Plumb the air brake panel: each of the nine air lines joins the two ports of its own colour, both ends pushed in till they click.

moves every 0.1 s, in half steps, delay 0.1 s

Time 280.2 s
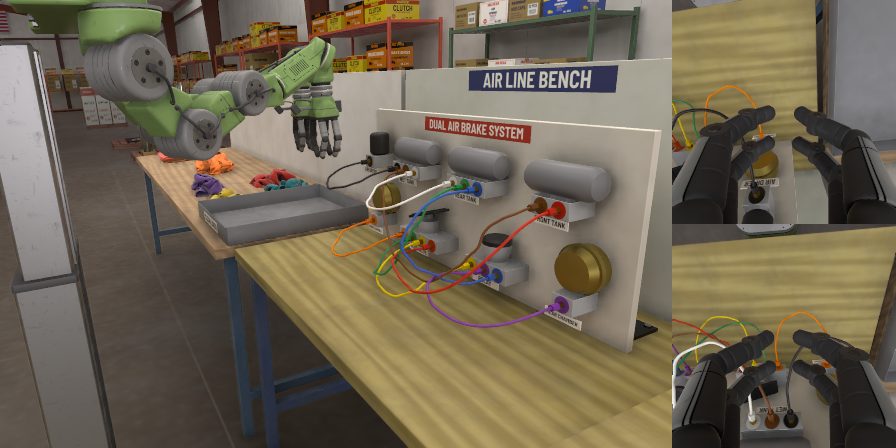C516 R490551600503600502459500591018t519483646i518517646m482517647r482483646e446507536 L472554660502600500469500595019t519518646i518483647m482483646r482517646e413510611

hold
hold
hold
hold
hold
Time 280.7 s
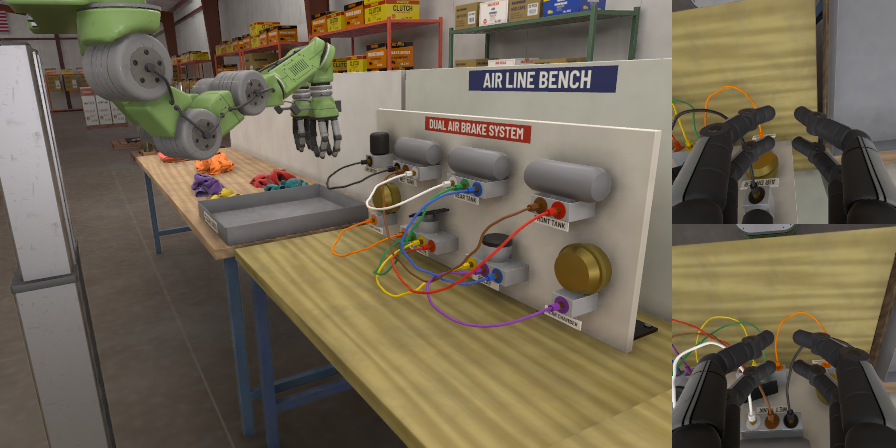C516 R490551600503600501459500591018t519483646i518517646m482517647r482483646e446507536 L472554660502600500469500595019t519518646i518483647m482483646r482517646e413510611

hold
hold
hold
hold
hold
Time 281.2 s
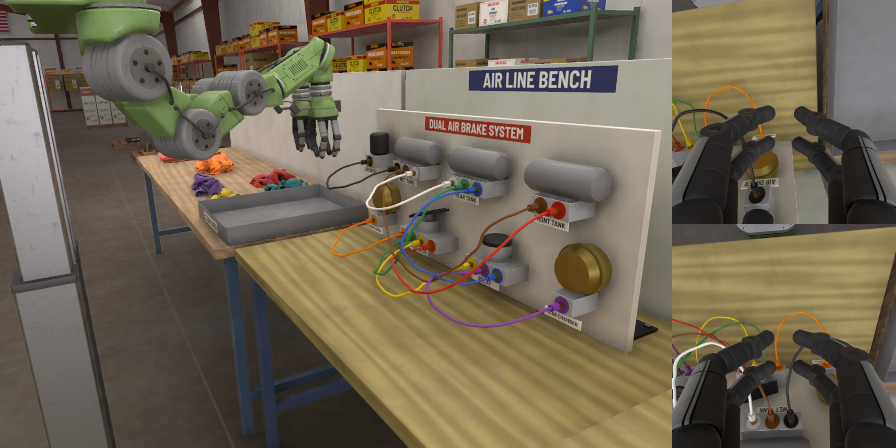C516 R490551599503600502459500591018t519483646i518517646m482517647r482483646e446507536 L472554660502600500469500595019t519518646i518483647m482483646r482517646e413510611

done
